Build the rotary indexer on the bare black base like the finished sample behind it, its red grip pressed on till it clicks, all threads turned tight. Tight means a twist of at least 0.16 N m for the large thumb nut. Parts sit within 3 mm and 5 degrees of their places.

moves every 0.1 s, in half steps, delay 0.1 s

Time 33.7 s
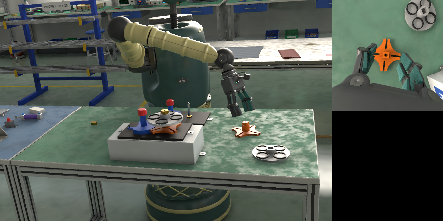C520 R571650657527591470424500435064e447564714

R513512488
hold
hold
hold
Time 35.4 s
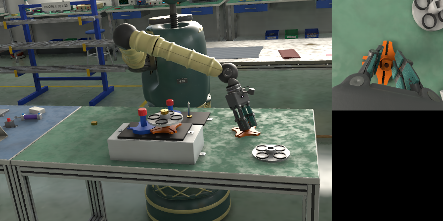C520 R572664655528591468425500434031e450571711

R500500500500500500490
R497486503500500500490
R493460507
R476444521500504500500
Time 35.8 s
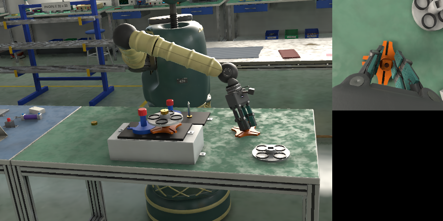C520 R572663655528591468425500434031e450570711

R453446541500508500500
R438456555500510500500
R430466561501512501500
R427472564501514501500
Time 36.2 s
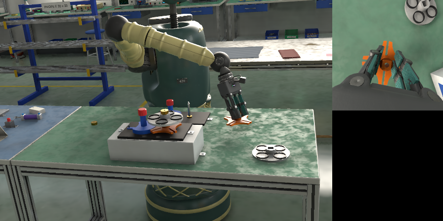C520 R563652663526590466422500438031e440560717

R426472565501512501500
R426472565501512501500
R424474564503514503500
R424476564503514503500
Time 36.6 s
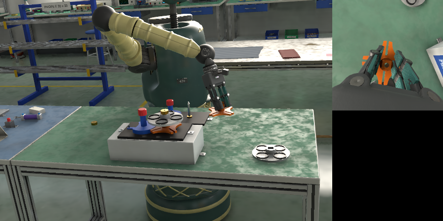C520 R547646677523590464416500446031e426550726

R426474565501512501500
R426472565501512501500
R427474564501514501500
R429478562501514501500
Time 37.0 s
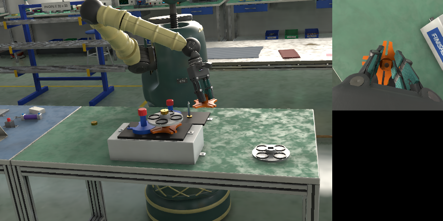C520 R531640691520590462411500454031e411542737

R430484561501512501500
R443498549501510501500
R468518527
R488522511501502501500
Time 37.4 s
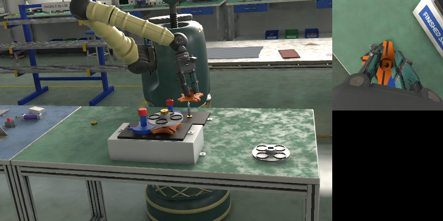C520 R515637704516590461407500463031e398538747

R497512503
hold
hold
hold
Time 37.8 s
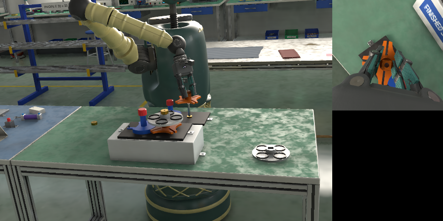C520 R514640705516591461407500463031e398538747

hold
R500510500500502500500
R500520500
R501524499
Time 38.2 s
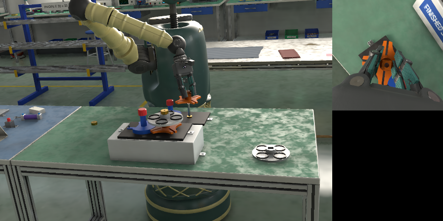C520 R514641705515591461407500464031e398539747

R500520500
R500518500
R500518500
hold
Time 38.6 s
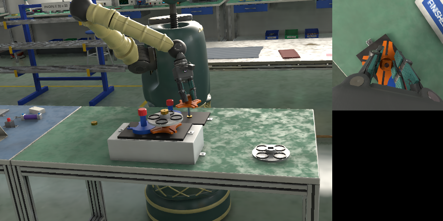C520 R514646704515591461407500464031e399540745

hold
R500498500
hold
R500504500
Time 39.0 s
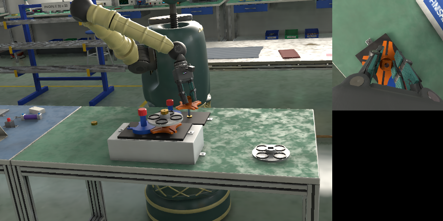C520 R514647704515591461407500464031e400540744

R501522501
R501542501
R500548500
R500542500
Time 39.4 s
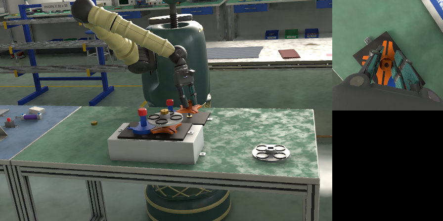C520 R514653704515591461407500464031e402541742

R500532500
R500526500
R500514500
R500504500
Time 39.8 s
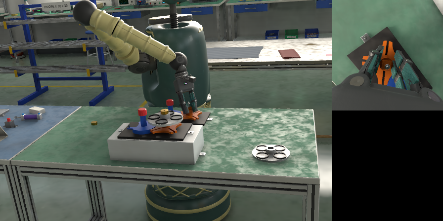C520 R514660704515591461407500464031e404544738

hold
hold
R500504500500500500514
R500502500
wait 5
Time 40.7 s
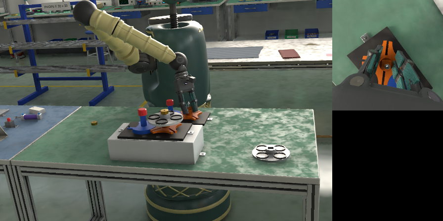C520 R514660704515591461407500464044e404544738

hold
R510476485499500499525
R524456467
R541464445499502501500
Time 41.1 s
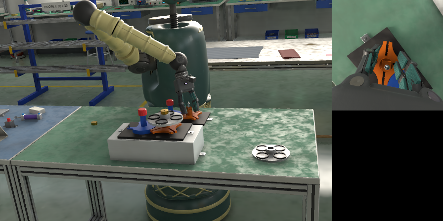C520 R515658703516590460407501464057e404544738

R555484423499502501500
R563498408499502499500
R561498407
R560496411496500499500
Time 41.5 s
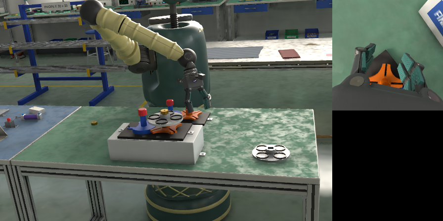C520 R528653685515590460406500465070e417545731

R563496411496500499500
R564498410496502499500
R561498410
R561498410496502499500
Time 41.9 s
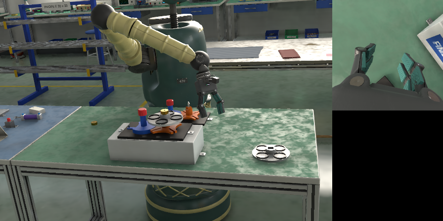C520 R539653668515590459406500466070e428549726

R561498410494502498500
R561498410
R561496410
R561496410496500499500
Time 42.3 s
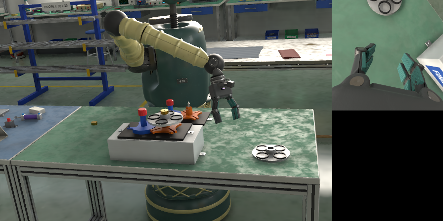C520 R553652648515589457406500467070e442557718

R563498408494502498500
R563498408
R561496410
R560496409496502499500
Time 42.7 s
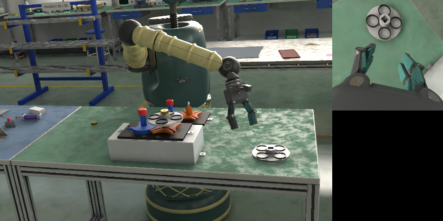C520 R567652628515588456405500468070e458569712

R563498408494502498500
R561500413
R556500419494502498500
R540508440
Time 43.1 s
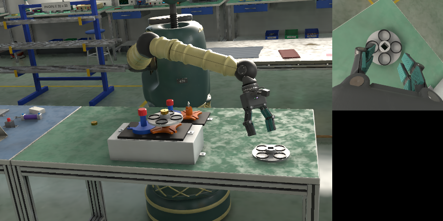C520 R582651607515588455405500469070e484588709

R525514463
R512510481
hold
R499498499
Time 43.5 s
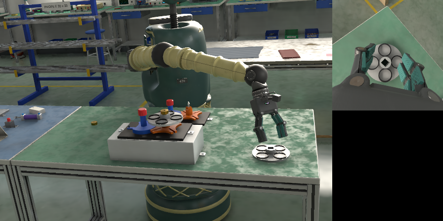C520 R586654600515587454405500469070e491595710

hold
hold
hold
hold
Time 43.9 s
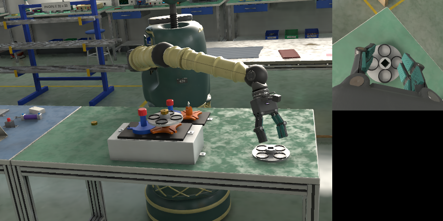C520 R586654599515587453405500469070e491595710

R501498499
hold
hold
hold
R499520501
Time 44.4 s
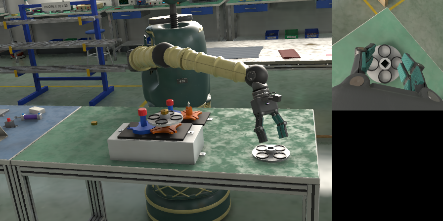C520 R586653599515587453405500469070e491595710

R496540502
R494542500
R497530500
R500516503
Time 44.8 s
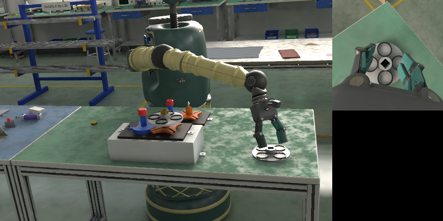C520 R586660599515587453405500469070e490597709

R501506501
hold
hold
hold
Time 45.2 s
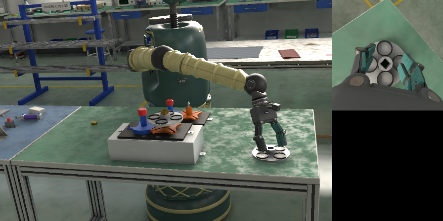C520 R586662599515587453405500469070e490598708

hold
R500500500500500500460
R500500500500500500460
R501500501500500500460
R501498501500500500460
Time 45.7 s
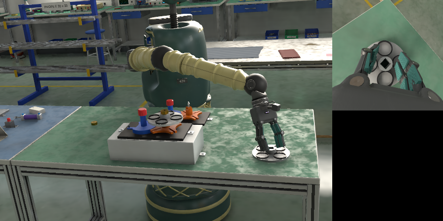C520 R586662599515587453405500469041e490598708

R500500500499500501490
R500500500500500500490
R493486507500500500490
R486462519500496500500
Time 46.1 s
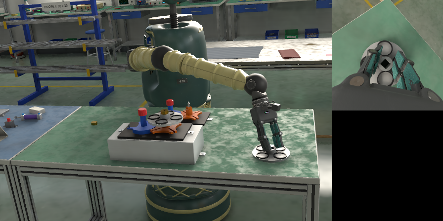C520 R586662599515587453405500469037e490598708

R470448543500492500500
R453454571500488500500
R443468588500484500500
R439474593503482500500
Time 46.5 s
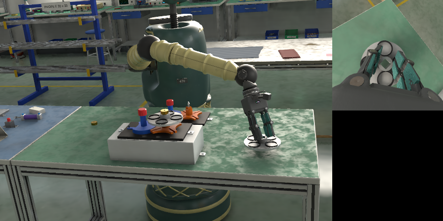C520 R577653613519586453408500461037e469581709

R438476594504480501500
R439476593503482500500e398442519
R440476591503482500500e404446524
R439476593501482501500e404454527
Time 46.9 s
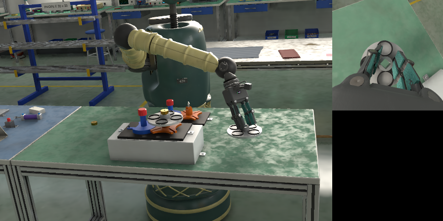C520 R565649631525586456413500451037e451570711

R438478594501482501500
R439478593501482501500
R439478593501482501500
R440478594503482500500
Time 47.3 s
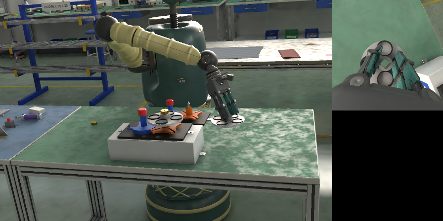C520 R551645651530586459421499439037e430561718

R440478594503482500500
R439478593501482501500
R439476593501482501500
R439476593501482501500
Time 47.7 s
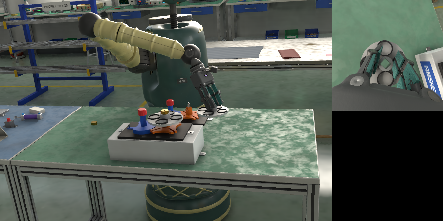C520 R538641671536586464429500429037e411557725

R439478593501482501500
R440480591501482501500
R442480590501482501500
R443480588501484501500
